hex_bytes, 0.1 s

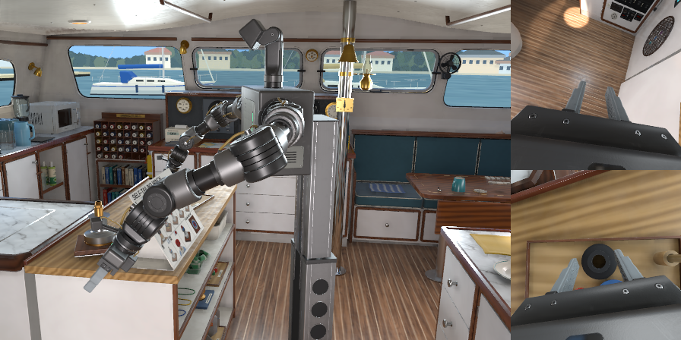R -472 630 2251, -49 87 7, 15 0 99, 66. L -379 516 1009, -64 77 -1, -1 0 100, 37. Camera 707, 0 23 97, 100 -1 0

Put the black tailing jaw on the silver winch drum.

7CD7FF85980080080066A800800800800800800A9D
